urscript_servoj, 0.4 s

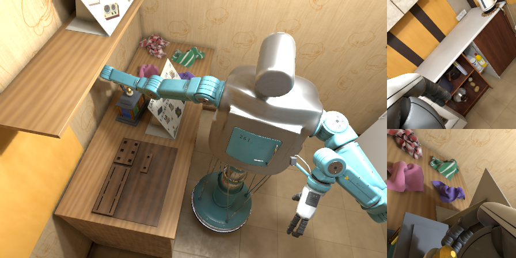R joints -17 56 97 33 -21 -104 110, -145 -749 204, -1 -1 -100, -88 47 0, 26, tips 13 24 124, 23 64 125, 6 65 125. L joints 79 43 -50 137 66 -115 76, 376 171 473, 0 0 -100, -100 0 0, 96, tips 15 12 123, 21 -106 124, 4 -106 125. Torso joints 463. Base. Camera 722 -114 1271, -56 -14 -82, -33 94 7
servoj([-0.2997, 0.9768, 1.6952, 0.5683, -0.3749, -1.8078, 1.9194]) # right
rq_move(187) # right
set_thumb([0.013, 0.024, 0.124]) # right
set_index([0.023, 0.064, 0.125]) # right
set_middle([0.006, 0.065, 0.125]) # right
servoj([1.3858, 0.7485, -0.8685, 2.3952, 1.1585, -2.0098, 1.3322]) # left
rq_move(0) # left
set_thumb([0.015, 0.012, 0.123]) # left
set_index([0.021, -0.106, 0.124]) # left
set_middle([0.004, -0.106, 0.125]) # left
set_torso([0.463])
set_base([0.000, 0.000, 0.0000])

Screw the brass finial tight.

servoj([-0.3255, 0.7702, 1.6096, 0.9610, -0.3163, -1.8120, 1.6282]) # right
rq_move(166) # right
set_thumb([0.014, 0.021, 0.124]) # right
set_index([0.023, 0.068, 0.125]) # right
set_middle([0.006, 0.069, 0.125]) # right
servoj([1.3842, 0.7505, -0.8680, 2.3965, 1.1580, -2.0085, 1.3317]) # left
set_base([0.000, 0.000, -0.0001])
